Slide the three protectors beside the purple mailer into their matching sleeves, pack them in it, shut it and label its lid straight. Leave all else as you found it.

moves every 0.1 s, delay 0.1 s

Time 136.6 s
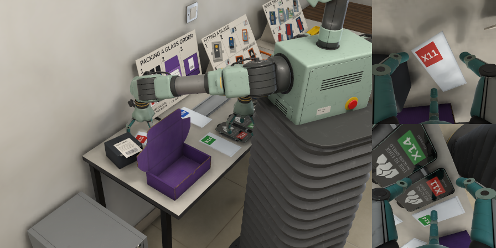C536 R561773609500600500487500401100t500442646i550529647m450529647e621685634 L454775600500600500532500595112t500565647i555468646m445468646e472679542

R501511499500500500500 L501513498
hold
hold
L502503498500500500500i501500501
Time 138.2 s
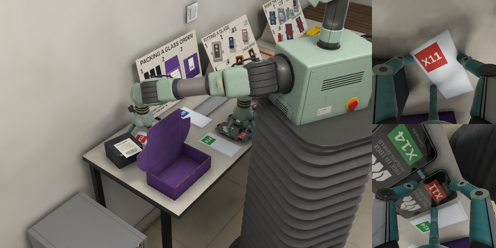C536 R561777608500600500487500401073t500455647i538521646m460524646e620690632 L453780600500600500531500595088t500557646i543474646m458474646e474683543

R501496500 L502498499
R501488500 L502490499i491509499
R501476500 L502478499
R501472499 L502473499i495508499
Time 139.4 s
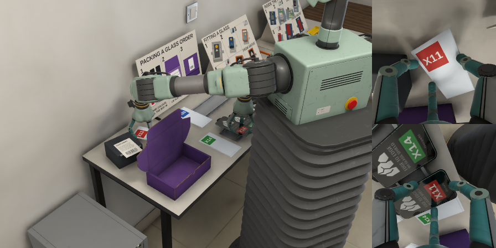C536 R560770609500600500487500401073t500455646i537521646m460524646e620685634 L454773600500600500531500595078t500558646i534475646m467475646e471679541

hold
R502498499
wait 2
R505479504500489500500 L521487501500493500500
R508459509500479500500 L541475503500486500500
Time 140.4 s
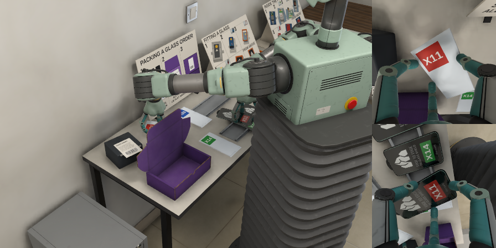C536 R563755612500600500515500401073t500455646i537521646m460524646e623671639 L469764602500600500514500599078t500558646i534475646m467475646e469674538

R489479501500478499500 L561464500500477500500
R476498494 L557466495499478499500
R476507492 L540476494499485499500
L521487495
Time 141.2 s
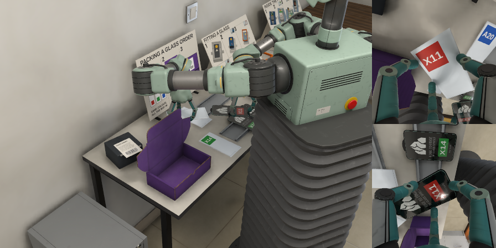C536 R557747612501600500543499410073t500455646i537521646m460524646e618664638 L494749601500600500479500598078t500558646i534475646m467475646e469670539

hold
hold
R495500499
R490502499
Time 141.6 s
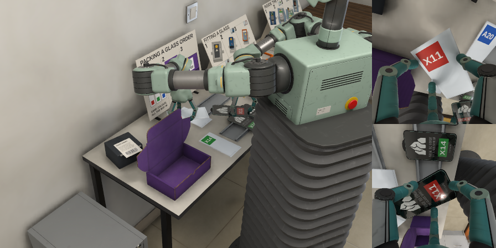C536 R557747612500600500543499409073t500455646i537521646m460524646e618664638 L494749602500600500479500598078t500558646i534475646m467475646e469670539

R489503498
R493503498
R497503498
R500503499
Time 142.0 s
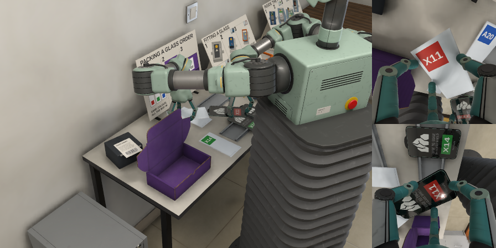C536 R554749612500600500542499409073t500455646i537521646m460524646e615665637 L494749602500600500479500598078t500558646i534475646m467475646e469670539

R499502499
R498501498
R496500498
R495499498500499500500
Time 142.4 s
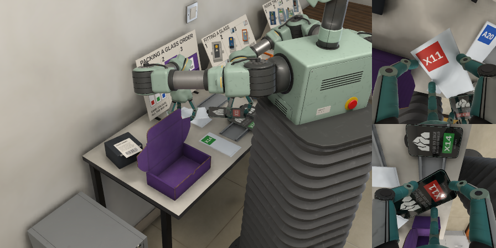C536 R553750612500600500542499409073t500455646i537521646m460524646e614666636 L494749602500600500479500598077t500558646i533475646m468475646e469670539

R494498503500495500500
R494498508500489500500
R496498511500486500500
R497499510500487500500
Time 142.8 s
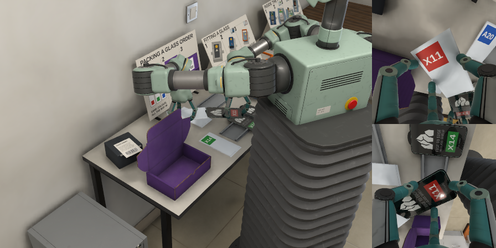C536 R550750612500600499547499412073t500455646i537521646m460524646e612666635 L494749602500600500479500598077t500558646i533475646m468475646e469670539

R496499508500489500500
R494498506500490500500
R490498506500491500500
R487498505500492500500
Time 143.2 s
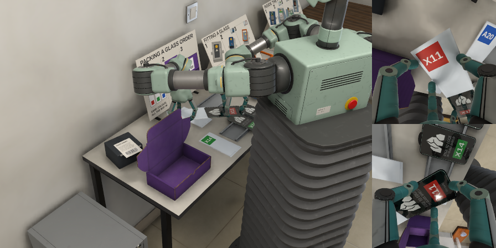C536 R549750616501600499559499419073t500455646i537521646m460524646e611665635 L494749602500600500479500598077t500558646i533475646m468475646e469670539

R482498502500494501500
R481498499
R485499497
hold
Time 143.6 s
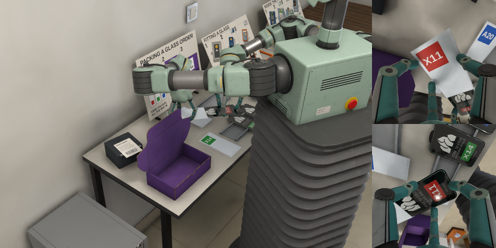C536 R543750617500600499565499424073t500455646i537521646m460524646e607665632 L494749602500600500479500598077t500558646i533475646m468475646e469670539

hold
hold
hold
hold
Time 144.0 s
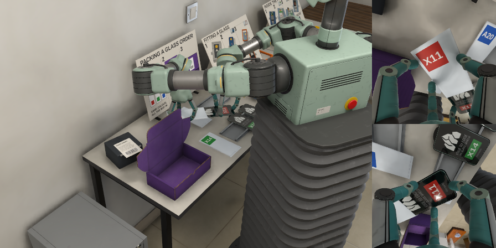C536 R540750616500600499566499424073t500455646i537521646m460524646e605665631 L494749602500600500479500598077t500558646i533475646m468475646e469670539

Rt500508499
Rt500504500i494498499m508495499
Rt500497500i503503500m499500500
Rt500491500i509506500m494503500
Rt500490500i510507500m492504500
hold
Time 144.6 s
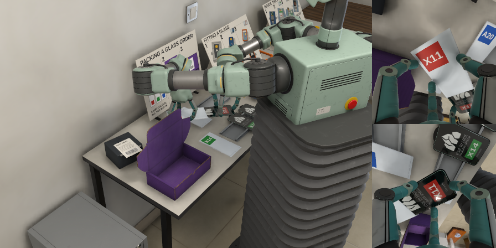C536 R540750616500600499566499424077t500453646i539522647m460524647e605665631 L494749602500600500479500598077t500558646i533475646m468475646e469670539

Rt500497500m497502500
hold
R502498499500500501500
R505497499499499507500
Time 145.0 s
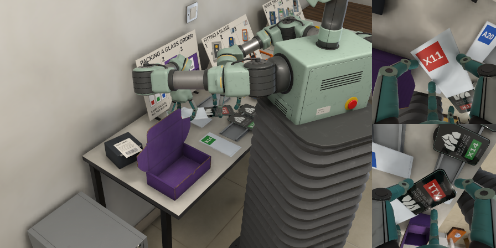C536 R541750616500600499565499424093t500445646i547527646m453527647e605665631 L494749602500600500479500598077t500558646i533475646m468475646e469670539

R508495500498498515500
R509495500496498521500t500501500
R505495500496501522500
R496495502497510516500
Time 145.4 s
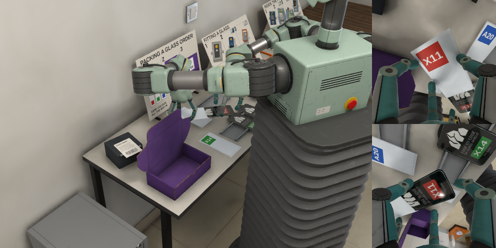C536 R542749617484599496566508426093t500446646i547527646m453527647e614667636 L494749602500600500479500598077t500558646i533475646m468475646e469670539

R487497504499520508500
R481497506500527503500
R479498507500530501500
R479498508501530500500i499499500
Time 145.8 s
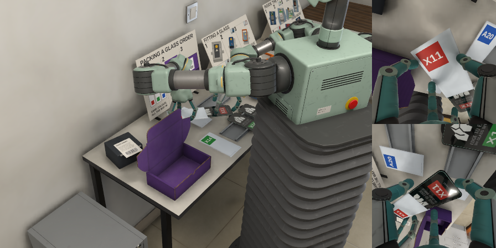C536 R537748618473596500547513413093t500446646i547528646m453527647e619671638 L494749602500600500479500598077t500558646i533475646m468475646e469670539

R481498509500531500500
R481498508501530500500
R481498508500531500500
R480498508501530500500
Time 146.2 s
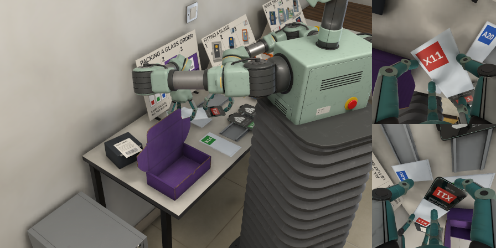C536 R530748622475596510513513402092t500446646i547527646m453527647e612673634 L494749602500600500479500598077t500558646i533475646m468476646e469670539

R479498508500530500500
R479498508501530500500
R480498507501529500500
R482498504501520501500
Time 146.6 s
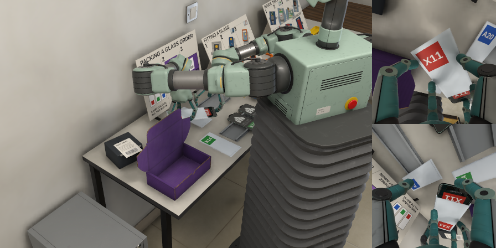C536 R522748625480596518477513403092t500446646i547527646m453527647e603674627 L494749602500600500479500598077t500558646i533475646m468476646e469670539

R484498500
R487498497500503501500
R490498497
R495498498
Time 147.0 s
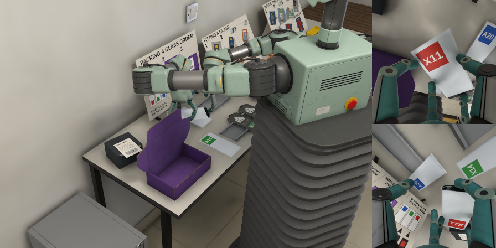C536 R516748625482596521465513407092t500446646i547527646m453527647e596674622 L494749602500600500479500598077t500558646i533475646m468476646e469670539

hold
R508497500
R516496502
R517496503
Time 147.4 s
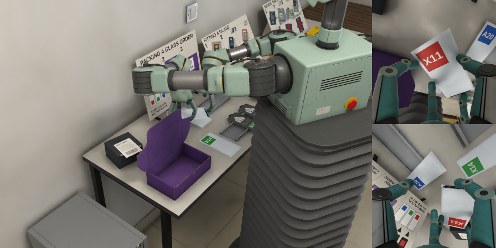C536 R516747625482596521465513407092t500446646i547527646m453527647e595674620 L494749602500600500479500598077t500558646i533475646m468476646e469670539

hold
hold
hold
hold
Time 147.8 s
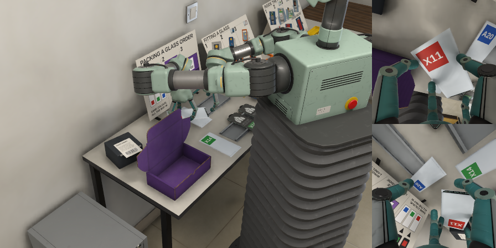C536 R519747626482596521465513407092t500446646i547527646m453527647e598674624 L495749602500600500479500598077t500558646i533475646m468476646e469670539

hold
hold
hold
R518487507499501499500t500496500i503502500m496502500 L514496506501498496500
R534475515498502499500 L525493511502496492500
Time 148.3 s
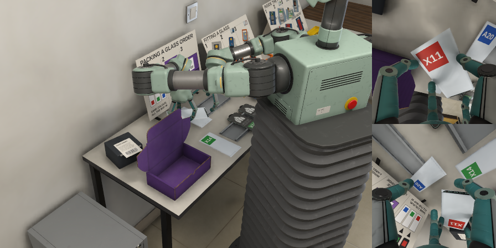C536 R519747626482596521465513407092t500446646i547527646m453527647e598674624 L494749602500600500479500598077t500558646i533475646m468476646e469670539

R547464525498503498500i503502500 L536490514503494488500
R549462529497503498500 L541489513504494486500
R546461532497503498500 L549489509506492482500
R543461534497503498500 L556490503507490479500
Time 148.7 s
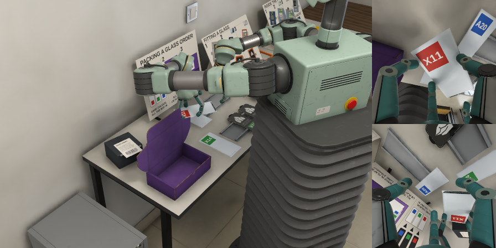C536 R532738633484597519462512408099t500443646i550528646m450529647e609667633 L504747606512599503474500597077t500558646i533475646m468476646e470672542

R541461535497503498500 L560492490506487484500
R540460535497503498500 L559496476504485492500
R541460535497503498500 L547502460500484501500
R543459534497503498500 L533509448497484507500e499508489
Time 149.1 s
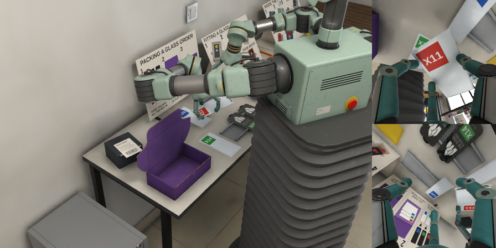C536 R545725645487598516459510409099t500442646i550529646m450529647e623657641 L524745605528595513461499592077t500558646i533475646m468476646e470677538

R544459532496503497500 L513514440494485512500
R545458528496503497500 L498517437492486515500
R547458521496503497500 L484517438490487516500
R549458512496504497500 L476517440490489515500
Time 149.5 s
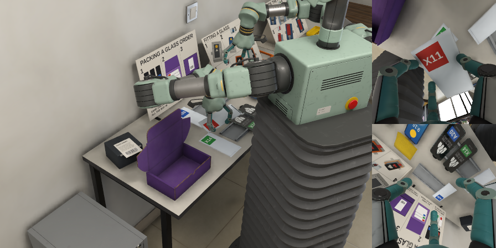C536 R560711657490599513457507410099t500442646i550529646m450529647e636648645 L531749586515598512445498584077t500558646i533475646m468476646e470680534

R551461499496505497500 L469515443492490512500
R551466485495505497500 L465514444494490508500
R546477467495505497500 L460511446497490504500
R538488453495505496500 L457508447499491502500
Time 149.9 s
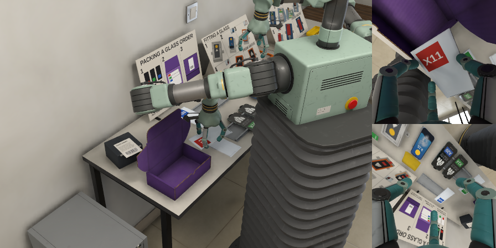C536 R577698658494599509452505412099t500442646i550529646m450529647e651639646 L520755566500600503435497576077t500558646i533475646m468476646e468679522

R524503444495504496500 L454503449500491501500
R511514441496504497500 L453498451500491501500
R498525442496503497500 L452491453500490501500
R490529448496503498500 L454486458500491501500
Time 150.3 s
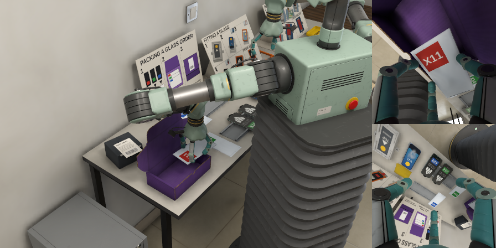C536 R587697641498600504448502415099t500442646i550529646m450529647e658638646 L505757549498600502427497568077t500558646i533475646m468476646e467668498

R490523464 L468487471501493500500
L484492485
L497496495500499500500
hold
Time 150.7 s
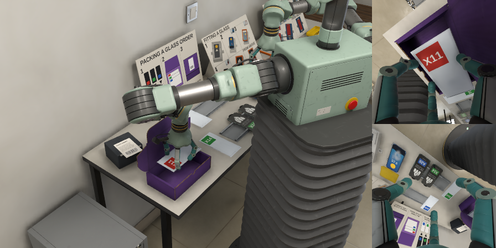C536 R583705627500600501445500416099t500442646i550529646m450529647e651644647 L493754537497600502421496562077t500558646i533475646m468476646e471656482

R502499500500500500500
hold
hold
L501518499
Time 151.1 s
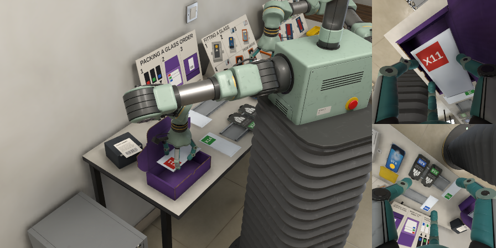C536 R584705628500600500445500416099t500442646i550529646m450529647e651644647 L493754537497600502421497562077t500558646i533475646m468476646e471656482

L502538499
L502555499
L502557499
L502545499
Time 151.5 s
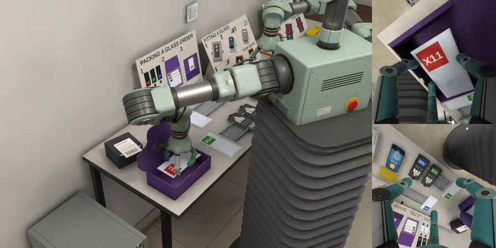C536 R583705627500600500445500416099t500442646i550529646m450529647e651644647 L493764537497600502421497562077t500558646i533475646m468476646e469661487

L502530499
L502516498
L501508499i495507499m505507499
Lt500490500i500504500m500504500
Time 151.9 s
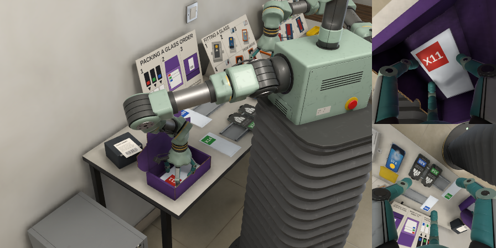C536 R583705627500600500445500416099t500442646i550529646m450529647e651644647 L493777537497600502421497562077t500558646i533475646m468476646e468669493

Lt500496500i510498501m489498501
Lt500501500i516494501m482494501
Li518494500m481493500
Lt500503500i514496500m486496500
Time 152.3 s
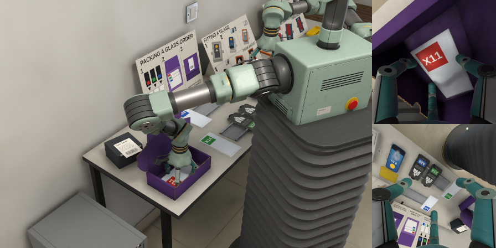C536 R583705627500600500445500416099t500442646i550529646m450529647e651644647 L493778537497600502421497562085t500557646i540473647m461474647e468670493

Li506499500m494499500
Lm498501500
Li499501500
L501497499
L501496499
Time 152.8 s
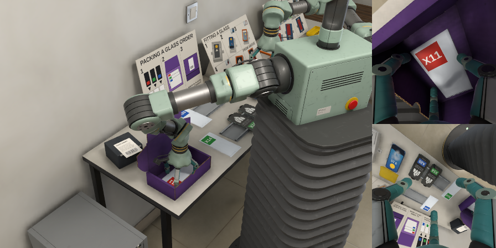C536 R583705627500600500445500416099t500442646i550529646m450529647e651644647 L493778537497600502421497562103t500559647i552470647m449470647e468670493

L501495500
L502495500
hold
hold
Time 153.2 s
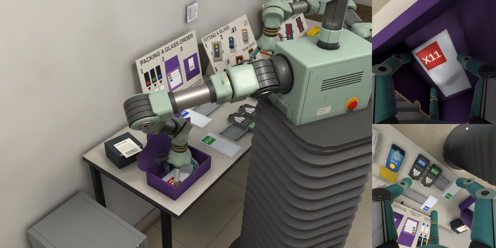C536 R583705627500600500445500416099t500442646i550529646m450529647e651644647 L493777537497600502421497562103t500559647i551470647m449470647e468669493

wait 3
L501499499
hold
hold
L501490499
L501479499500502500500
L501461499500503500500
L503449501500505500500t500504500i504498500m496498500
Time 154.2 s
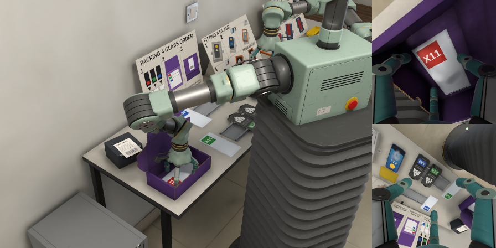C536 R583705627500600500445500416099t500442646i550529646m450529647e651644647 L493774537497600502422497562103t500559647i551470647m449470647e468667491

L512450508500508500500t500505500
L524461517500512500500i504498500m496498500
L536479527500519500500
L543493534499525500500e492530547
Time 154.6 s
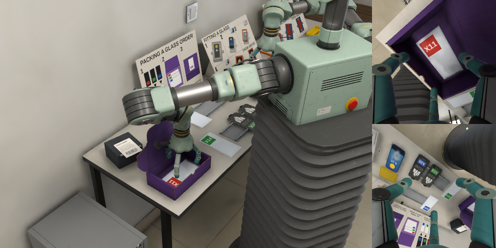C536 R584705627500600500445500416099t500442646i550529646m450529647e651644647 L496759539497600502427497568110t500564647i555469647m445469647e469661487

L547502537499529500500e493536560
L547503538499531500500
L544502535499531500500
L541501533499530500500
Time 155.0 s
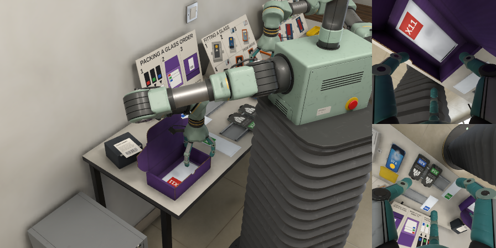C536 R583705628500600500445500416099t500442646i550529646m450529647e651644647 L510758551498600502452497588112t500564647i555468647m445468647e467671504

L536499529500530500500
L531497526500530500500
L525494521499531500500
L519492518499531500500e505498538
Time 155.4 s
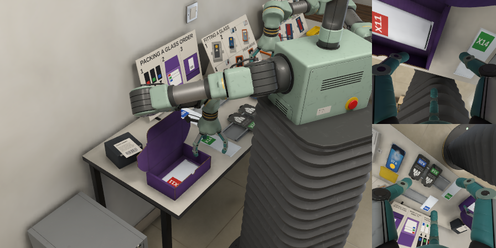C536 R584705627500600500445500416099t500442646i550529646m450529647e651644647 L523759562499600502486498599112t500564647i555468647m445468647e468679523

L512490514499530500500e503492529
L507490512500530500500e501488522
L502491509499530500500
L498493508499531500500
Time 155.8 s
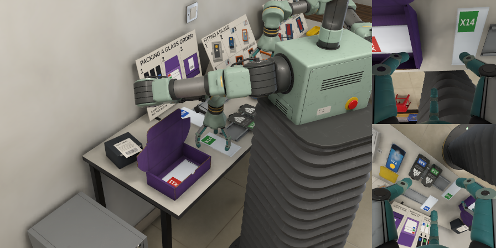C536 R583705628500600500445500416099t500442646i550529646m450529647e651644647 L527756568499600501522499598112t500564647i555468647m445468647e469678534

L494498508499530500500
L492502508499529500500
L494503506500520500500
hold
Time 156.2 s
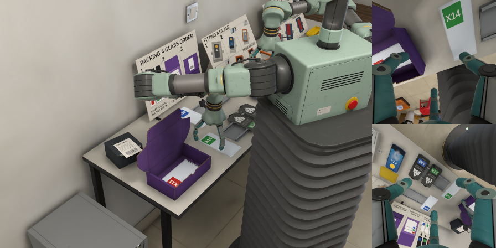C536 R583705627500600500445500416099t500442646i550529646m450529647e651644647 L526755571499600500555500583112t500564647i555468647m445468647e469674537

hold
hold
L502499499500500500500
B501499500
B505492500
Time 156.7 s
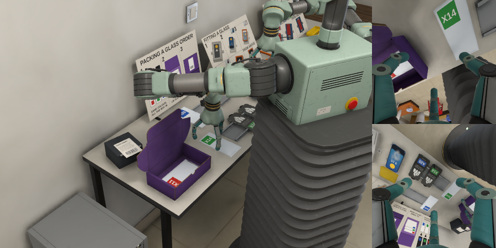C536 R583705627500600500445500416099t500442646i550529646m450529647e651644647 L525756572500600500562500578112t500564647i555468647m445468647e469673537

B512479500
R504500502 B520465500
B525457500
B525457500
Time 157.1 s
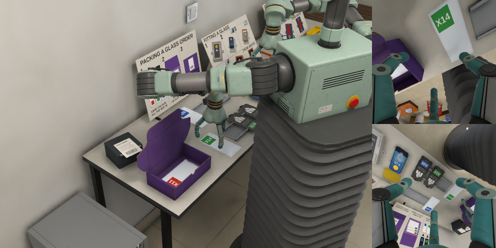C536 R587705633501600501445501416099t500442646i550529646m450529647e657644654 L529756577500600501562499578112t500564647i555468647m445468647e475674545

L502498501 B520465500
B512479500
hold
hold
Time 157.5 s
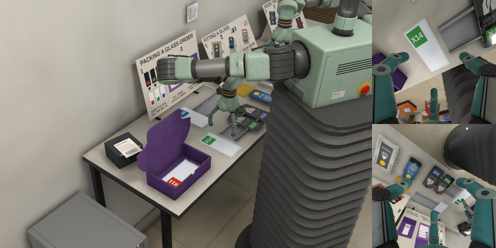C536 R602706650499600499445499416099t500442646i550529646m450529647e667644667 L542756594499600499563502578112t500564647i555468647m445468647e485673557

hold
hold
hold
hold
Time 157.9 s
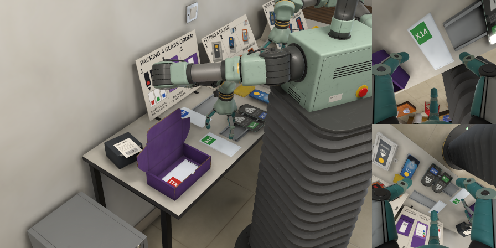C536 R597705645501600501446501416099t500442646i550529646m450529647e666644666 L539756590500600501562499578112t500564647i555468647m445468647e484673556

hold
hold
hold
hold
